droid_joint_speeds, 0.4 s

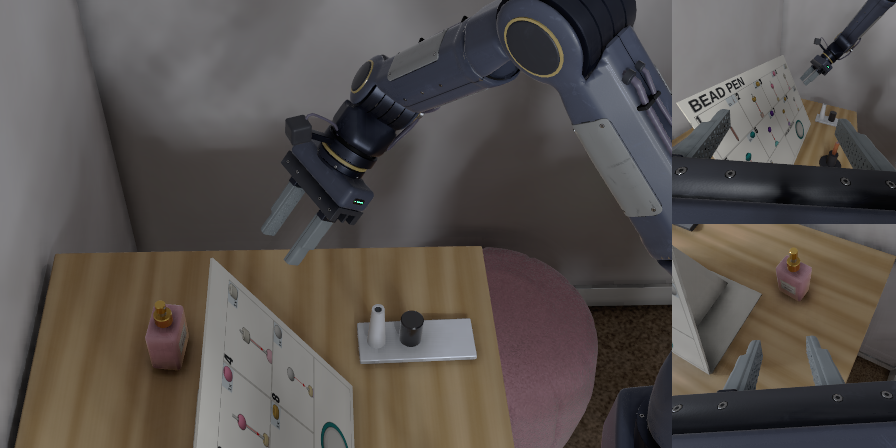R joints 21 35 -38 94 66 53 58, 454 -475 144, 59 29 -75, 44 -90 0, 46. L joints 17 27 1 118 73 68 34, 408 92 292, 25 -96 -13, -97 -26 0, 110. Torso joints 506. Camera 485 271 1046, -8 -64 -76, -99 12 0

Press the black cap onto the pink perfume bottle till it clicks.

[0.23, -0.36, -0.07, 0.59, -0.09, 0.06, -0.59, 0.58, 0.00, 0.00, 0.00, 0.00, 0.00, 0.00, 0.00, 0.00, 0.000]
